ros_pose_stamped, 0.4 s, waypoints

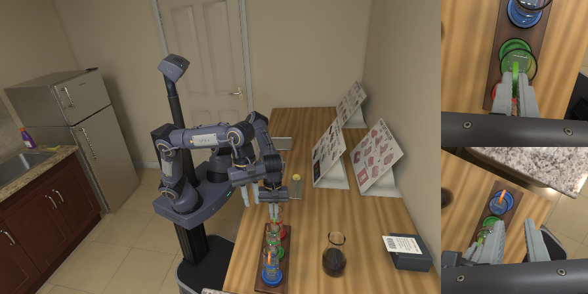R 551 -275 433, 16 -13 -98, -64 -77 0, 22. L 547 -120 234, 9 -18 -98, -89 -46 0, 5. Base. Camera 908 -803 991, -57 67 -48, 80 59 -13
right_pose: {position: {x: 0.5508, y: -0.2751, z: 0.4332}, orientation: {x: 0.934, y: -0.340, z: 0.100, w: 0.036}}
right_gripper: {position: 0.0222}
left_pose: {position: {x: 0.5467, y: -0.1202, z: 0.2337}, orientation: {x: 0.850, y: -0.518, z: 0.085, w: 0.051}}
left_gripper: {position: 0.0052}
base: {forward: 0.0000, left: 0.0000, turn_left: 0.000}

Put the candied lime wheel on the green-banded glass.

right_pose: {position: {x: 0.5507, y: -0.2755, z: 0.4332}, orientation: {x: 0.934, y: -0.340, z: 0.100, w: 0.036}}
left_pose: {position: {x: 0.5534, y: -0.1571, z: 0.2187}, orientation: {x: 0.818, y: -0.566, z: 0.087, w: 0.057}}
left_gripper: {position: 0.0000}
base: {forward: 0.0000, left: 0.0002, turn_left: 0.000}
